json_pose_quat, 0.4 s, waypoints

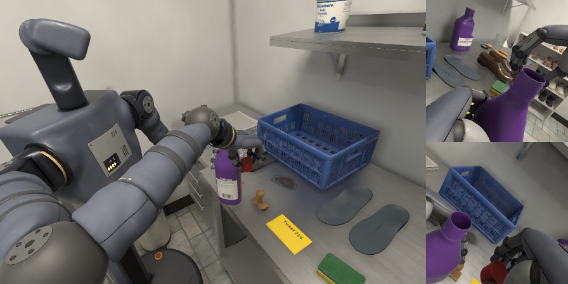R 499 71 264, 9 12 -99, 58 80 15, 27, tips 16 27 124, 21 69 125, 4 70 125, -12 64 122, -28 66 109. L 430 123 199, 5 -87 -50, -100 -6 0, 78, tips 14 -3 125, 20 -94 126, 3 -96 125, -13 -96 122, -27 -93 108. Camera 581 -414 641, -28 80 -52, 96 27 -10
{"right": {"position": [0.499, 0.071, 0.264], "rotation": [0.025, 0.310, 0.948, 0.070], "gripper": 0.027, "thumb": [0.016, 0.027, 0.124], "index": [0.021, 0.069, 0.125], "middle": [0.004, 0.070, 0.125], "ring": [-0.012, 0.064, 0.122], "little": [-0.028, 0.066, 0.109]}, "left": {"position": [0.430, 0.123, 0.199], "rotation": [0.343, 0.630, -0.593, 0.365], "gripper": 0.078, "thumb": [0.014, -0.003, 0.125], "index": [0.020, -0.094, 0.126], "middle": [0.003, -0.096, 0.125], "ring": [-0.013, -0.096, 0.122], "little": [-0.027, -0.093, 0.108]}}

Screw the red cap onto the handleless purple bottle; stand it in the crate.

{"right": {"position": [0.438, -0.012, 0.313], "rotation": [0.023, 0.324, 0.943, 0.067], "gripper": 0.012, "thumb": [0.018, 0.053, 0.115], "index": [0.021, 0.055, 0.121], "middle": [0.004, 0.060, 0.122], "ring": [-0.012, 0.065, 0.122]}, "left": {"position": [0.417, 0.025, 0.190], "rotation": [0.363, 0.593, -0.632, 0.344], "gripper": 0.063, "thumb": [0.018, -0.030, 0.124], "index": [0.020, -0.080, 0.127], "middle": [0.004, -0.089, 0.125], "ring": [-0.012, -0.092, 0.122]}}
